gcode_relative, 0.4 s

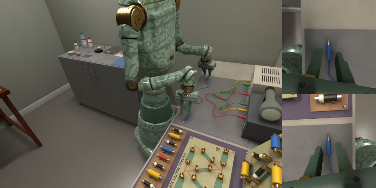R 332 -248 46, 8 -33 -94, -98 -19 -1, 26. L 330 235 46, 7 35 -93, 98 -21 0, 26. Base. Camera 536 -893 641, -50 66 -56, 84 53 -11

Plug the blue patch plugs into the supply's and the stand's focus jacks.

T1 G91 G1 X2.7 Y3.1 Z-23.8 A0.2 B0.3 C-2.8 S26.2
T2 G91 G1 X0.5 Y0.2 Z-24.0 A0.0 B0.0 C2.9 S26.2
